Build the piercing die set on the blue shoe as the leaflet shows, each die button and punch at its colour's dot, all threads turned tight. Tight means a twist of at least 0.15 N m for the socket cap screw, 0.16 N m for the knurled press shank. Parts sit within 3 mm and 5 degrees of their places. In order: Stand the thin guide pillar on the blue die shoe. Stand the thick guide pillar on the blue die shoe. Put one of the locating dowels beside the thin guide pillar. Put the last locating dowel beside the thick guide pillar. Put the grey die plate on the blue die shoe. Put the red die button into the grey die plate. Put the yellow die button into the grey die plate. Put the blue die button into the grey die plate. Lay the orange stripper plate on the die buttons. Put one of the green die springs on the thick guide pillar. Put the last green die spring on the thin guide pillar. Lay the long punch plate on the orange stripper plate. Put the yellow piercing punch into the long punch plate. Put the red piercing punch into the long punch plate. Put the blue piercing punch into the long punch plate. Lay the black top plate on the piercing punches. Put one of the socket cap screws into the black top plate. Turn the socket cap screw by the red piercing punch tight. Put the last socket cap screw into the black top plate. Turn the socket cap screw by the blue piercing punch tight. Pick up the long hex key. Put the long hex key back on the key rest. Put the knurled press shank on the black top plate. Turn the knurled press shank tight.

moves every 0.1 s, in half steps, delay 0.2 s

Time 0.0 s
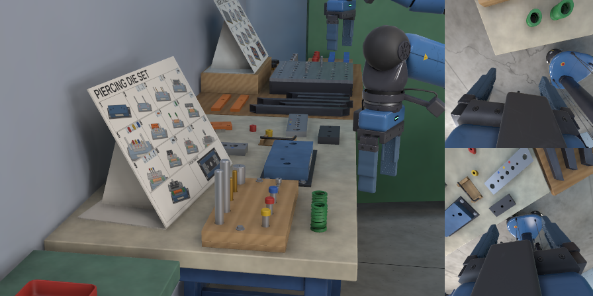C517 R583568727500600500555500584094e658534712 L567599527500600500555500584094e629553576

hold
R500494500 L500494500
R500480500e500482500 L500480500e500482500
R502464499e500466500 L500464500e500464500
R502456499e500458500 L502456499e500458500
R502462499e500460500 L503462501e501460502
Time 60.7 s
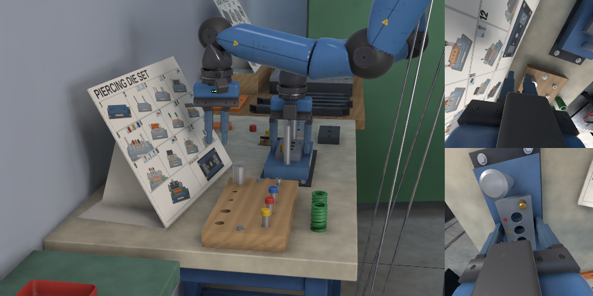C517 R541619642499600499402500519070e616555671 L497602603500600500600500494022e570549571

hold
hold
R500474500
R499446503
R495428515500506500500
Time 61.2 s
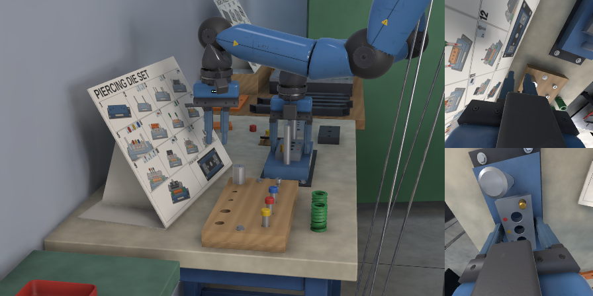C517 R541619642499600499402500519070e616555671 L497602603500600500600500494022e570549571

R491422528502514499500
R485426549502524499500
R480438568500532500472
R476454584500540500500
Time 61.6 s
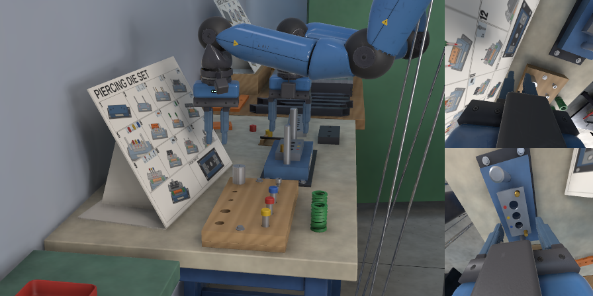C517 R540605645499600500403499524070e616555669 L497602603500600500600500494022e570549571

R474468597502544499500
R475482603502544499500
R476494605502544499500
R476506605502544499500
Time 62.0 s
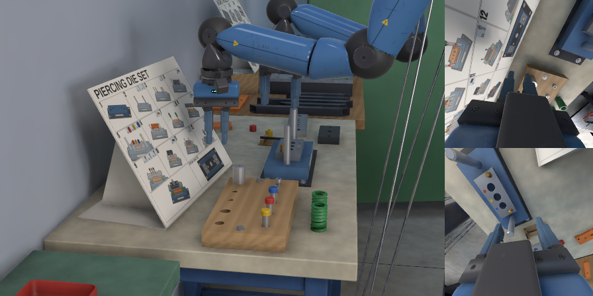C517 R535594663500600499414500550067e612556663 L497602603500600500600500494022e570549571

R479514606502542499500
R481522605503540501500
R482528603503540501500
R483534601502538499500
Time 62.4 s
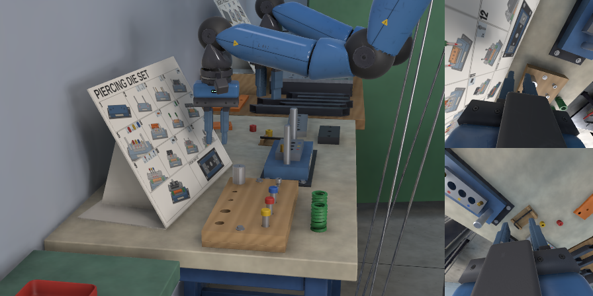C517 R530595685500600499434501575042e602558660 L497602603500600500600500494022e570549571

R483538601502538499500
R484544598503536501500
R485550593503534501500
R489558579502530499500
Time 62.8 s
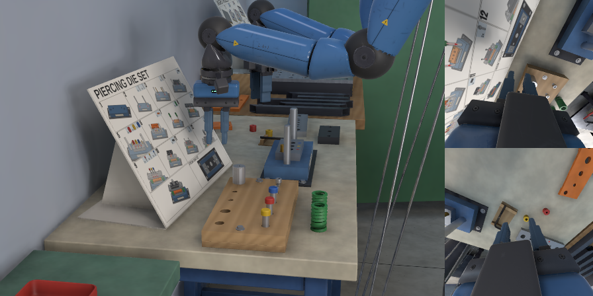C517 R526602707500600499459501591042e592558665 L497602603500600500600500494022e570549571

R491562563502524499500
R494560541503516501500
R496550521503508501500
R498530508
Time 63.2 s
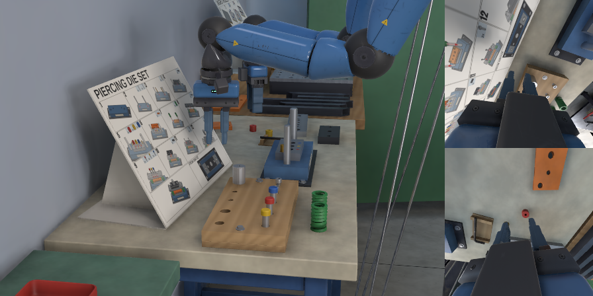C517 R523614725500600499480501598042e584557673 L497602603500600500600500494022e570549571

hold
hold
hold
hold
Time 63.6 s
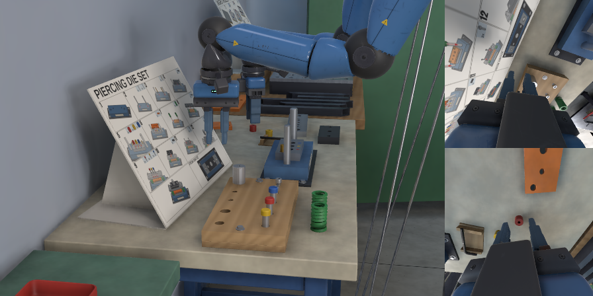C517 R523621727500600500483500599042e582556675 L497602603500600500600500494022e570549571

R500510500500502500500
R500520500
R500524500
R500520500
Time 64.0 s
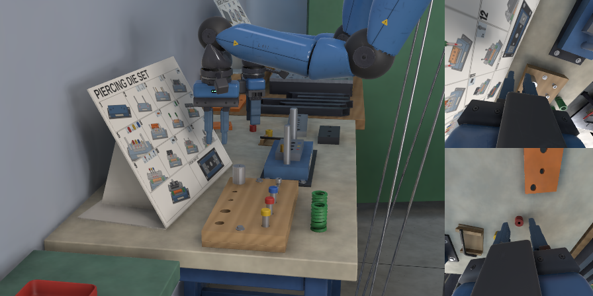C517 R523623727500600500484500599042e582556674 L497602603500600500600500494022e570549571

R500512500
hold
hold
R500498500500500500460
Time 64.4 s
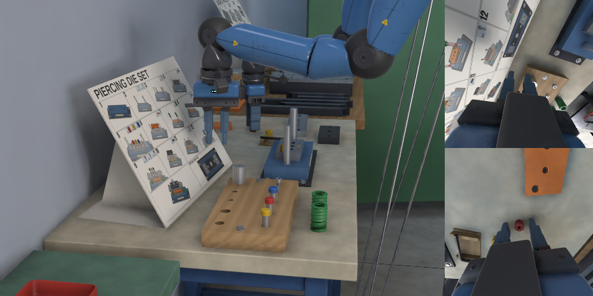C517 R523627727500600500484500599042e582556675 L497602603500600500600500494022e570549571

R500498500500500500460
R500500500500500500460
hold
R500498500500500500461
R500498500
hold
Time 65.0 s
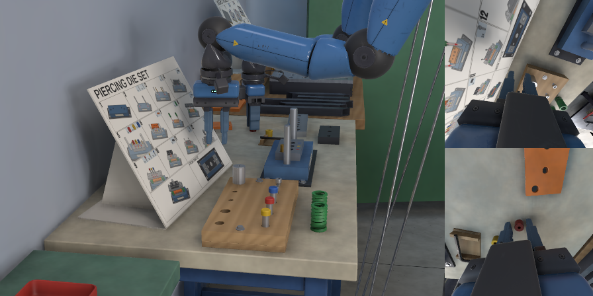C517 R523627727500600500484500599024e582556675 L497602603500600500600500494022e570549571

hold
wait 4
R502478496498498501500
R503458489499496503500
R504452472499490503500
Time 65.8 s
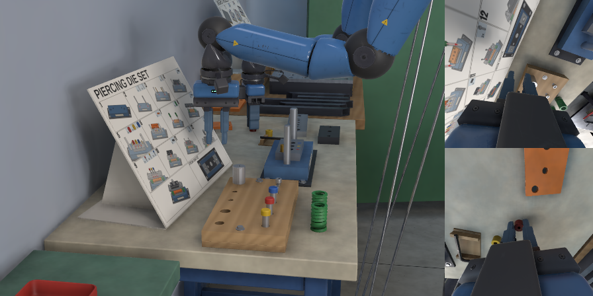C517 R523627728500600500484500599019e582556675 L497602603500600500600500494022e570549571

R506454455499484503500
R508460435500476504500
R511466417499468505500
R512470407497464507500
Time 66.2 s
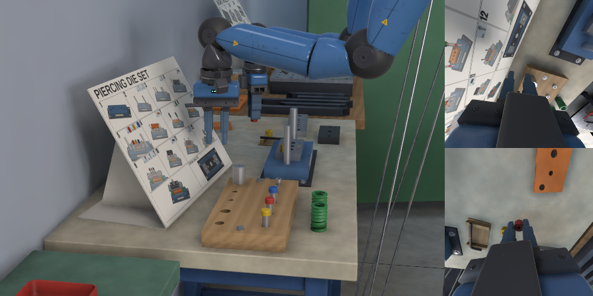C517 R523617722498600500477500597019e586557671 L497602603500600500600500494022e570549571

R512474402495462508500
R513478400495462508500
R513482400495462508500
R514484399492460507500
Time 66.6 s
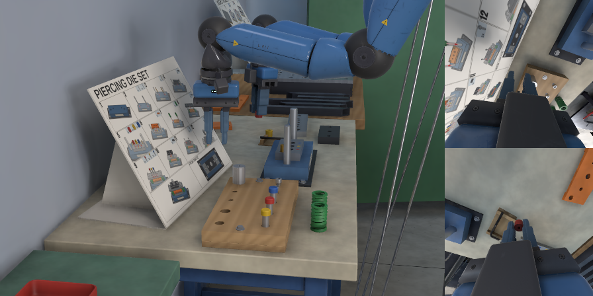C517 R526610702493600498453499588019e597558662 L497602603500600500600500494022e570549571

R516484398492458507500
R517486399492458507500
R519488398493460504500
R520490397492460502500
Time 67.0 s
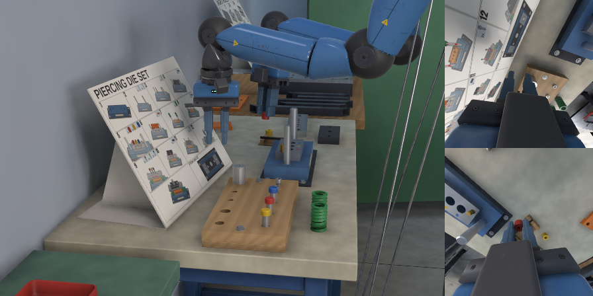C517 R529606680490599491428499570019e610557658 L497602603500600500600500494022e570549571

R523494398490460503500
R525500401490460503500
R527506405492462502500
R523514417494470501500
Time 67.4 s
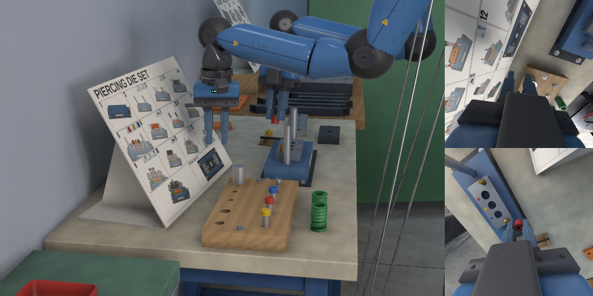C517 R534604658491598484411499545019e618555661 L497602603500600500600500494022e570549571

R516524433493476500500
R509532453496484500500
R503534470497492499500
R502522485
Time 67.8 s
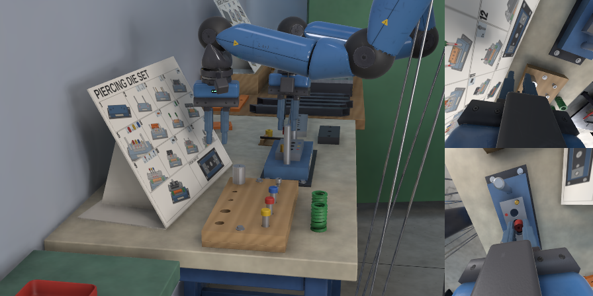C517 R539607640495597478403500523019e621554667 L497602603500600500600500494022e570549571

hold
hold
hold
hold
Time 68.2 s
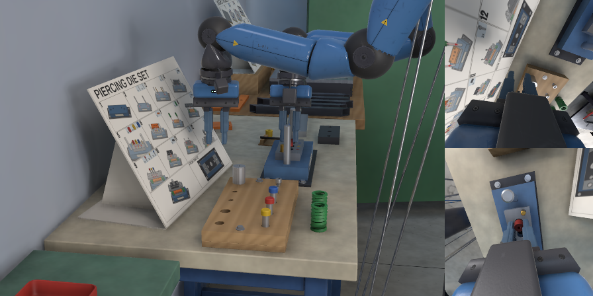C517 R540611636496597476402500519019e620554669 L497602603500600500600500494022e570549571

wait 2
R500504500
R500508500
R500508500499498503500
R500508500
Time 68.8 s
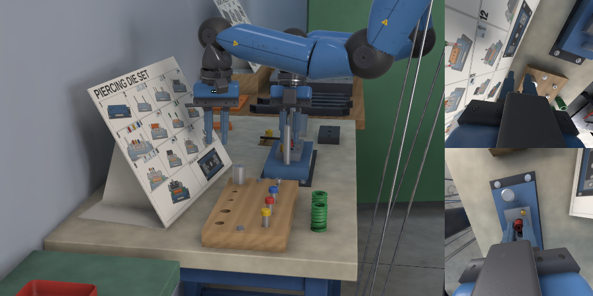C517 R540612636496597476402500519019e620554669 L497602603500600500600500494022e570549571

R501508502500500500500
R501504502502500499500
R501502502506500499500
R501502502511500498500
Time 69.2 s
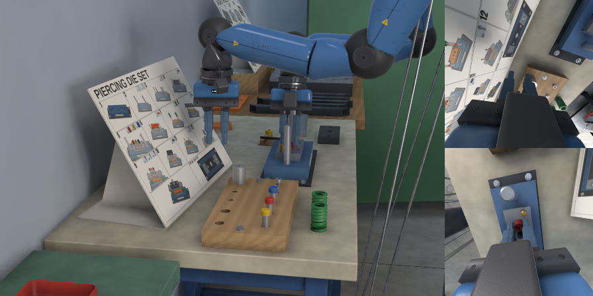C517 R540614636495597476402500519019e620554669 L497602603500600500600500494022e570549571

R501502502517500497500
R500502500520500495500
R499504498520500495500
R499504498521500497500
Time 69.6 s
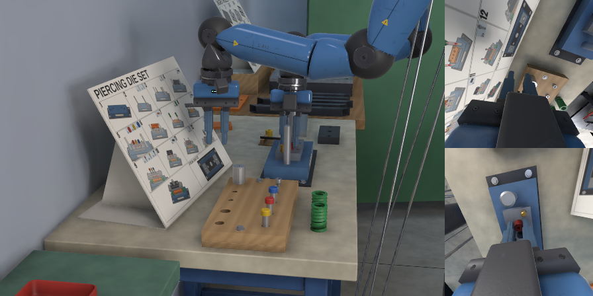C517 R540614636497599486402499518019e618555670 L497602602500600500600500494022e570549571

R499504498517500497500
R499502498508500498500
hold
R500498500
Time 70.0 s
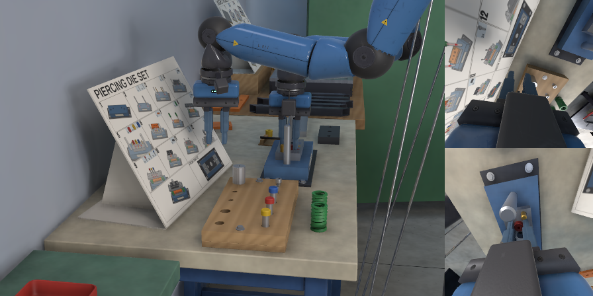C517 R540615636500600500402500519019e612556671 L497602603500600500600500494022e570549571

hold
R500498500500500500510
R500500500500500500509
hold
hold
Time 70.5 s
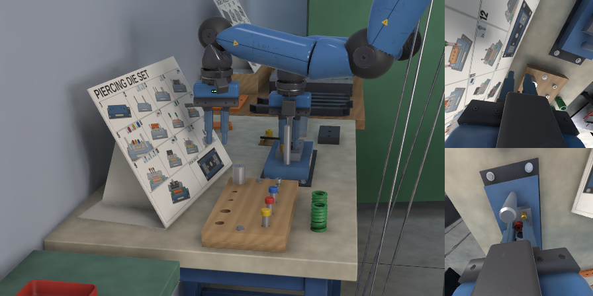C517 R540615636500600500402500519019e612556671 L497602603500600500600500494022e570549571

hold
hold
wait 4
R500480504500502500500
R495462512500506500500
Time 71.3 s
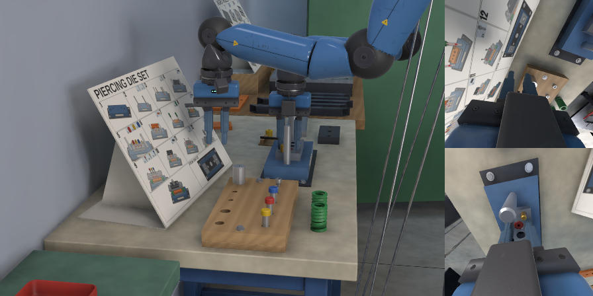C517 R540615636500600500402500519028e612556671 L497602603500600500600500494022e570549571

R490460527500514500500
R486466543500522500514
R480474565500532500500
R476482582500540500500
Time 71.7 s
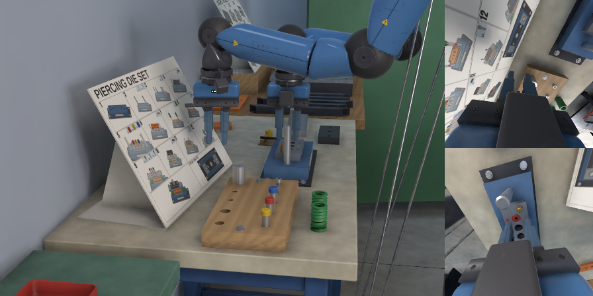C517 R538609639500600500403500524028e612556670 L497602603500600500600500494022e570549571

R475488591502542499500
R474494597502542499500
R479500598503540501500
R485506600503538501500
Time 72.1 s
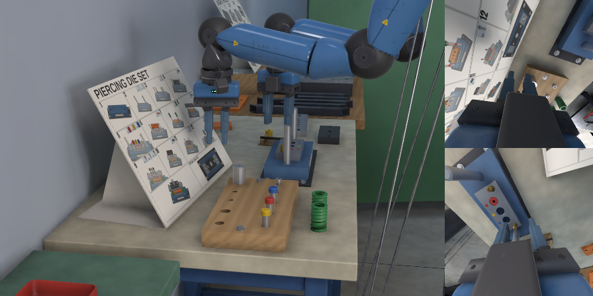C517 R533605655500600499413500550042e612556665 L497602603500600500600500494022e570549571

R492510600503534501500
R501514599502528499500
R508518600502524499500
R511520601503520501500
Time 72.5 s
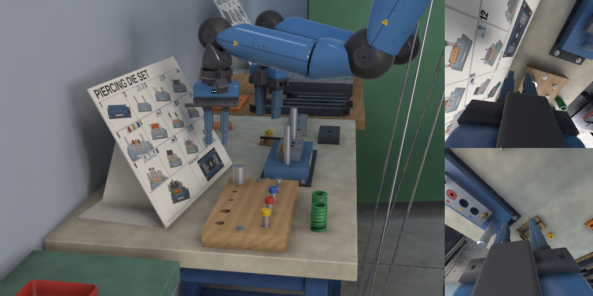C517 R530606677500600499431500572042e607557660 L497602603500600500600500494022e570549571

R511524598503518501500
R510528592502516499500
R508534577502514499500
R507540559502510499500
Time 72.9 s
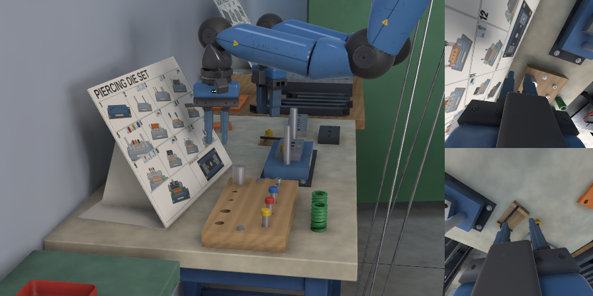C517 R532610699499600499444500583042e601558660 L497602603500600500600500494022e570549571

R505542539503506501500
R503538521
R502522508
R501508502
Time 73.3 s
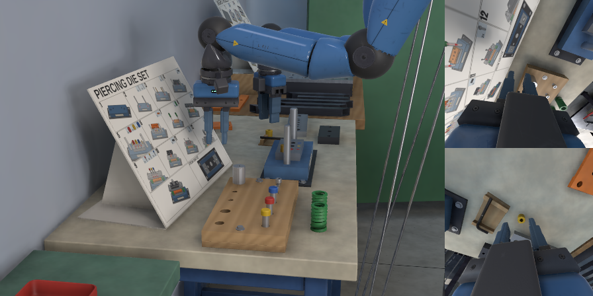C517 R533618712500600499451500587042e596558663 L497602603500600500600500494022e570549571

hold
R499500498500502500500
hold
hold
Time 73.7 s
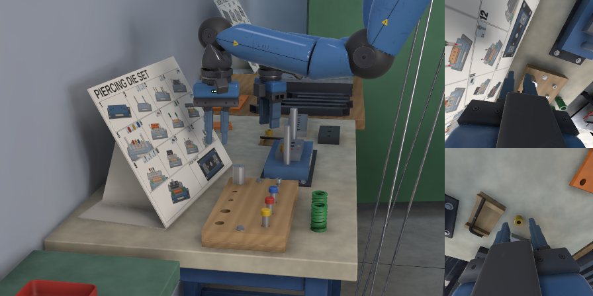C517 R533622714499600500451500587042e595558663 L497602603500600500600500494022e570549571

hold
R500508500
R500520500
R500524500
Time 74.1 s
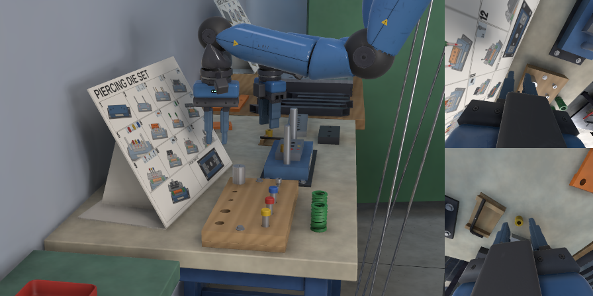C517 R533622713499600500451500587042e595558663 L497602603500600500600500494022e570549571

R500520500
R500510500
R500502500500498500500
hold
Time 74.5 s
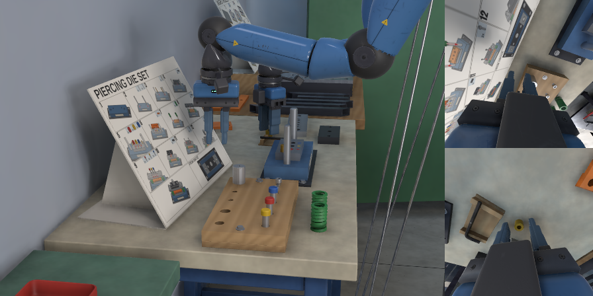C517 R533626713500600500451500587042e595558663 L497602603500600500600500494022e570549571

R500500500500500500460
R500500500500500500460
R500500500500500500460
hold
R500500500500500500472
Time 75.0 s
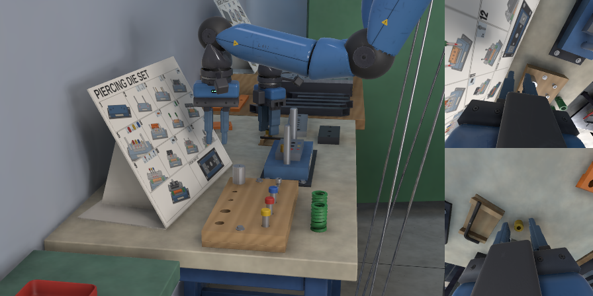C517 R533627713500600500451500587036e595558663 L497602603500600500600500494022e570549571

hold
hold
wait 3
R501476495500498500500
R499452487502494499500
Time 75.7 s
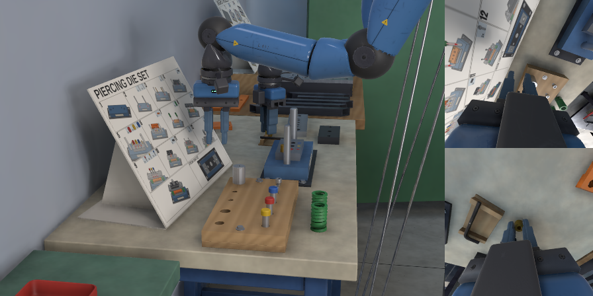C517 R533627713500600500451500587019e595558663 L497602603500600500600500494022e570549571

R496446470503486498500
R496450451504476495500
R496456426506464494500
R493464409507456496500
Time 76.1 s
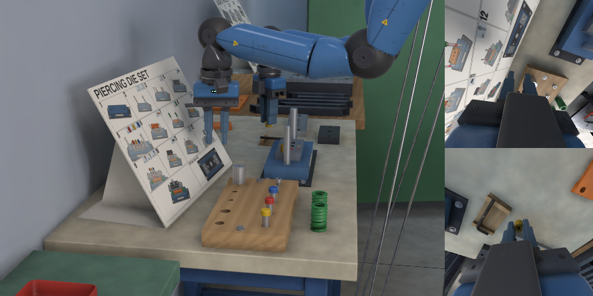C517 R533617709501600502444499583019e597558662 L497602603500600500600500494022e570549571

R494472399507454496500
R494476396507456496500
R499480396508458498500
R503486396508462498500
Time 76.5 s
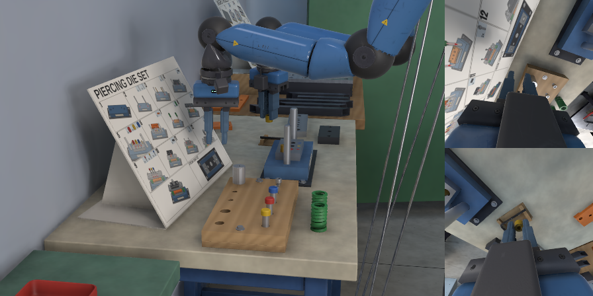C517 R531610688503600509420497560019e605557659 L497602603500600500600500494022e570549571

R509490394507464496500
R514492394506468494500
R522496396506474494500
R528502402506480494500
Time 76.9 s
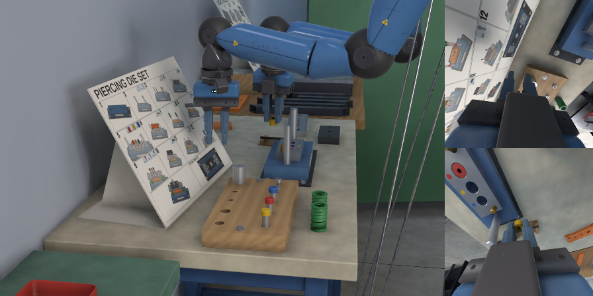C517 R533606665502599517406495535019e611557664 L497602603500600500600500494022e570549571

R528510418505484492500
R524514439503488493500
R517522462501494495500
R512528481501498497500
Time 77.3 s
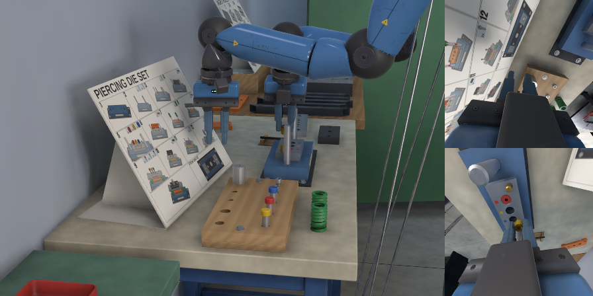C517 R539607646503597523402498520019e608557669 L497602603500600500600500494022e570549571

R505518492
hold
hold
hold
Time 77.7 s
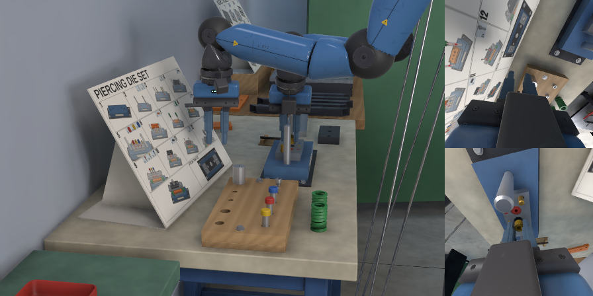C517 R541611642504597524402499519019e607557670 L497602603500600500600500494022e570549571

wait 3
R502502499
R502506499
R502510499
R499510498499500498500
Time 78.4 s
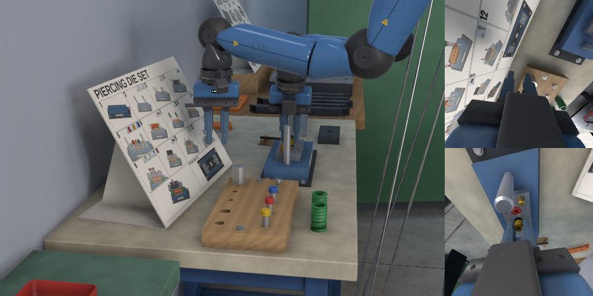C517 R541612642504597524402499519019e607557670 L497602603500600500600500494022e570549571

R499508498
R499506498498500501500
R499502498494500501500
R502502499489500502500
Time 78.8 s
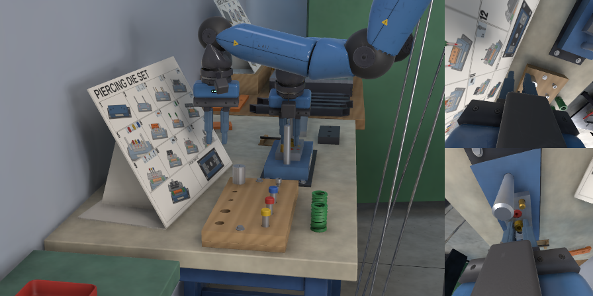C517 R541614642505597523402500519019e607557670 L497602603500600500600500494022e570549571

R500500500484500505500
R500500500480500505500
R500502500480500505500
R501506502480500505500
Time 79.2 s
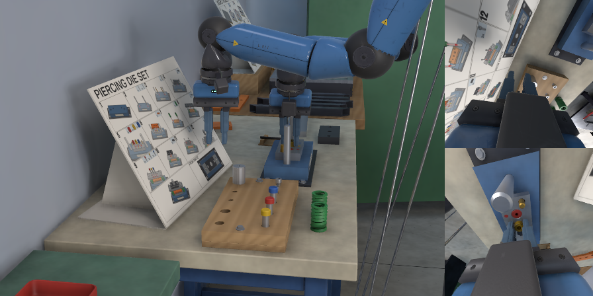C517 R541614642502599513402500519019e610557670 L497602603500600500600500494022e570549571

R501506502483500503500
R500502500492500502500
hold
hold
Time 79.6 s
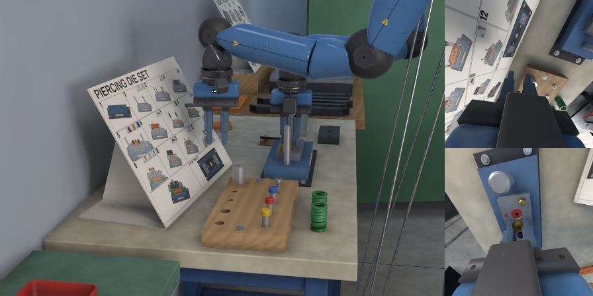C517 R541615642500600500402500519019e616555671 L497602603500600500600500494022e570549571

R500500500500500500510
hold
hold
hold
hold
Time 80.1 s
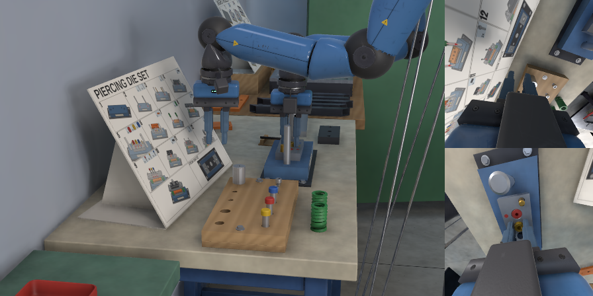C517 R541615642499600500402500519029e616555671 L497602603500600500600500494022e570549571

hold
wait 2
R496482505
R487464510499504498500
R471464522499510498500
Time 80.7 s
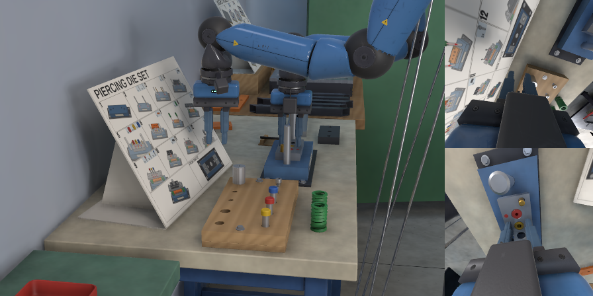C517 R541615642499600500402500519029e616555671 L497602603500600500600500494022e570549571

R452474533500516500513
R432484545500522500500
R416492554502526499500
R410498560503528501500
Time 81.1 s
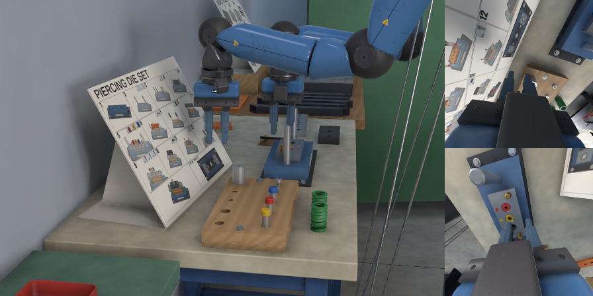C517 R535608647500600499403500526029e612556667 L497602603500600500600500494022e570549571

R408502561503528501500
R406504558500528500500
R404504557500528500500
R402508554503526501500
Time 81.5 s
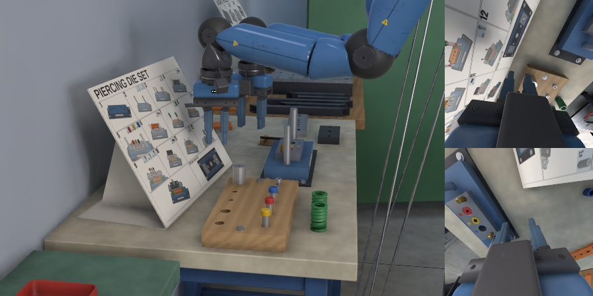C517 R515608659500600499411500545042e595558663 L497602603500600500600500494022e570549571

R402510546503522501500
R399514534501516502500
R398520523501512502500
R411526511
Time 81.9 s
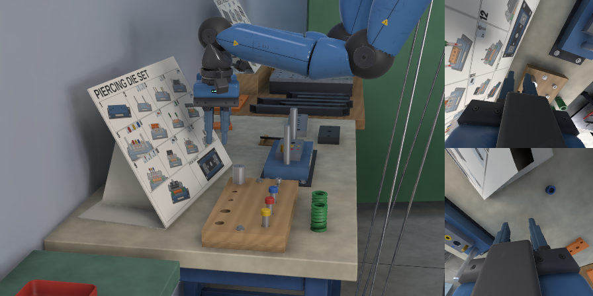C517 R494610671501600500421501561042e573555665 L497602603500600500600500494022e570549571

R430532500
R456540496
R476542495
R492526495
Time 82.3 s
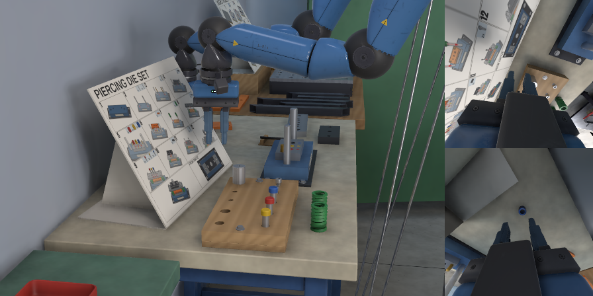C517 R474616674501600500424501566042e553548667 L497602603500600500600500494022e570549571

R498508497
hold
hold
hold
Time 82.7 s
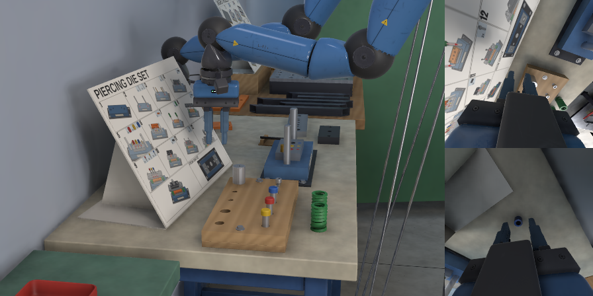C517 R471621674500600500424500565042e549545667 L497602603500600500600500494022e570549571

R503510501
R504520500
R504522500
R500518500
